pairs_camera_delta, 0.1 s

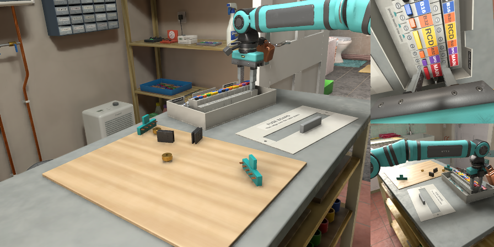R 225 -142 1218, 4 93 37, -64 -26 73, 42. Base. Camera 377, -6 -93 -35

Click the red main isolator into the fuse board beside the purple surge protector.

position x=+0 y=+11 z=+5 rotation rx=-0.8 ry=+0.3 rz=-0.5 grip=-10
